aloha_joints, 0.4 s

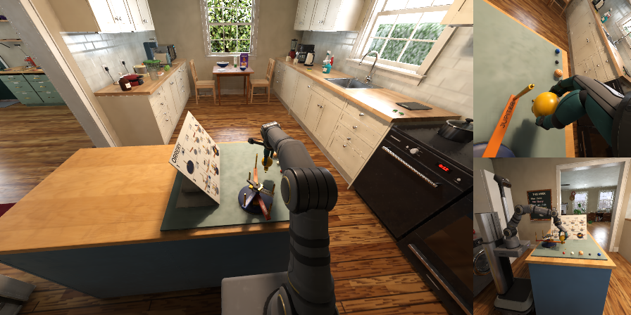R joints 3 29 0 75 -17 53 37, 594 -47 978, -14 9 -99, 83 -53 -17, 45, tips 13 10 105, 20 67 106, 5 68 105. Torso joints 495. Base. Head -5 39. Camera 25 151 1478, 77 -7 -63, -9 -100 0
[0.046, 0.513, 0.005, 1.315, -0.291, 0.916, 0.654, 0.55, 0.013, 0.010, 0.105, 0.020, 0.067, 0.106, 0.005, 0.068, 0.105, 0.495, 0.000, 0.000, 0.000, -0.086, 0.687]

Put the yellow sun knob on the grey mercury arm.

[0.001, 0.111, 0.034, 1.663, -0.287, 0.970, 0.648, 0.37, 0.015, 0.034, 0.101, 0.019, 0.056, 0.104, 0.005, 0.057, 0.103, 0.495, 0.000, 0.000, 0.000, -0.084, 0.687]
